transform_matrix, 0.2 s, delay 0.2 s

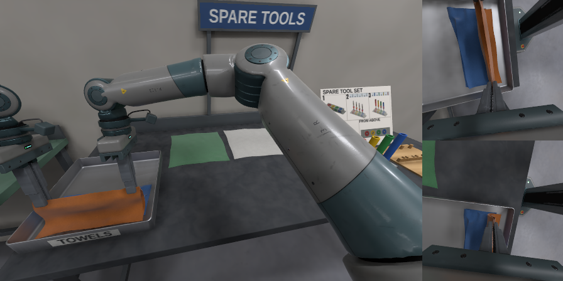R 496 145 95, -21 0 -98, -98 2 21, 4. L 498 369 93, -21 0 -98, -98 1 21, 4. Base. Head -11 32. Camera 143 -15 449, 83 -17 -53, -20 -98 0
right matrix: -0.016 -0.978 -0.207 0.496 -1.000 0.016 0.003 0.145 0.001 0.207 -0.978 0.095; gripper: 0.004
left matrix: -0.014 -0.978 -0.206 0.498 -1.000 0.014 -0.001 0.369 0.004 0.206 -0.979 0.093; gripper: 0.004
base: 0.000 0.000 0.000
head: -0.201 0.550

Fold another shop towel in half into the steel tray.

right matrix: -0.016 -0.963 -0.270 0.520 -1.000 0.017 -0.001 0.145 0.006 0.269 -0.963 0.072; gripper: 0.005
left matrix: -0.013 -0.964 -0.266 0.523 -1.000 0.013 0.004 0.368 0.000 0.266 -0.964 0.071; gripper: 0.005
